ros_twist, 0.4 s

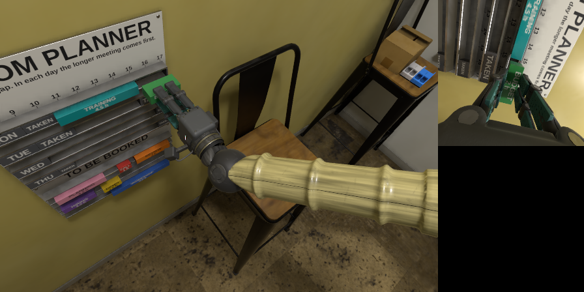R 1000 13 1170, 94 33 0, -1 0 100, 25. Base. Camera 574 82 1633, 48 -26 -84, -32 -94 11

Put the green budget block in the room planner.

twist: {linear: {x: 0.006, y: 0.001, z: 0.000}, angular: {x: 0.00, y: 0.00, z: 0.00}}
gripper: {position: 0.000}
cmd_vel: {linear: {x: 0.000, y: 0.000}, angular: {z: 0.000}}
